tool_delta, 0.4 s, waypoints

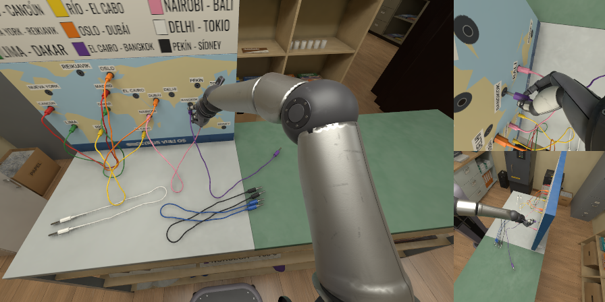R -130 393 534, -77 21 61, 26 96 0, 4, tips 14 27 104, 13 50 105, 6 38 54, -8 36 48. Base. Head -6 49. Camera 608, 0 75 66, 100 0 0

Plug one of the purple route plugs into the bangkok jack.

R503500503500500500496t500514496i503486495m500500499r500499500 B500500500
